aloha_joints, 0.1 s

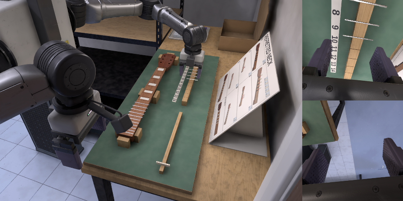R joints 117 68 -101 129 -74 94 -119, 380 -300 274, 0 0 -100, 0 -100 0, 94. L joints 75 58 -83 103 81 -86 -47, 509 332 84, 0 0 -100, 100 -2 0, 66. Torso joints 336. Base. Camera 606 -572 638, -23 75 -62, 96 29 -1
[1.301, 1.016, -1.453, 1.792, 1.413, -1.495, -0.821, 0.70, 2.036, 1.179, -1.768, 2.248, -1.288, 1.643, -2.080, 1.00, 0.336, 0.000, 0.000, 0.000]

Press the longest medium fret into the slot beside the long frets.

[1.270, 1.012, -1.459, 1.736, 1.391, -1.458, -0.869, 0.70, 2.036, 1.180, -1.769, 2.248, -1.288, 1.644, -2.081, 1.00, 0.336, 0.000, 0.000, 0.000]
